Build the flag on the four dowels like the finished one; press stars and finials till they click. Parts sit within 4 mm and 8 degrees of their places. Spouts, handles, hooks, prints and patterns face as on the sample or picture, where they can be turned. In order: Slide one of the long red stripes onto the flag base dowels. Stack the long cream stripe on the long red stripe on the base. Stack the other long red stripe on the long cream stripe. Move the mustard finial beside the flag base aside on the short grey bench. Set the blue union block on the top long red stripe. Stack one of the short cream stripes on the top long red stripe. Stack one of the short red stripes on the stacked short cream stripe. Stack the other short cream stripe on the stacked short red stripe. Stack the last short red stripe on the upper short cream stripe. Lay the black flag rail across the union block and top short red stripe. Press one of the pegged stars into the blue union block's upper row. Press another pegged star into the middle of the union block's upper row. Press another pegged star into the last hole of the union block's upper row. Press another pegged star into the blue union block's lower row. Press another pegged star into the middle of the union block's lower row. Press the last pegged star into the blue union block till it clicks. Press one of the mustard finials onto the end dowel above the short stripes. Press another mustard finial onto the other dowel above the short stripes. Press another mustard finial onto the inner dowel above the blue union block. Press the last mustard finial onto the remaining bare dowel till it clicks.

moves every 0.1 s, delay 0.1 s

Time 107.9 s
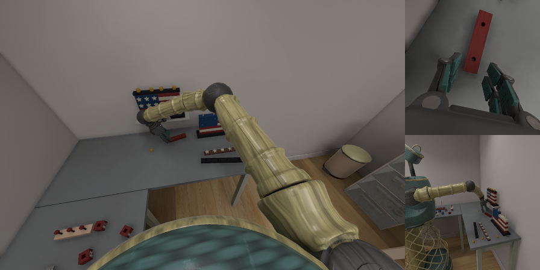C544 R437673421539591518542500409053e516567369 E488544

R499508501e498507500
hold
hold
hold
R500500500500500500460
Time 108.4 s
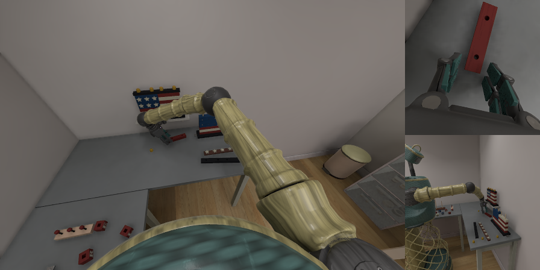C544 R437676421539591518542500409053e515571369 E488544

R500500500500500500460
R500499500500500500460
R500499500500500500465
R500499500
R500492500
